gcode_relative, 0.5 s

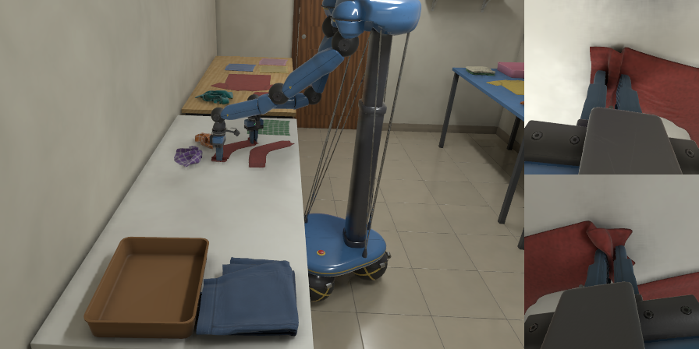R 473 -123 14, 1 0 -100, -89 -46 -1, 11. L 632 104 15, 0 0 -100, -8 -100 0, 16. Base. Camera 375 2120 950, 2 -89 -45, -100 -3 2

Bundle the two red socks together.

T1 G91 G1 X5.1 Y2.8 Z0.0 A0.1 B0.0 C0.0 S1.9
T2 G91 G1 X-0.7 Y-6.0 Z0.1 A0.2 B-0.1 C0.0 S8.4
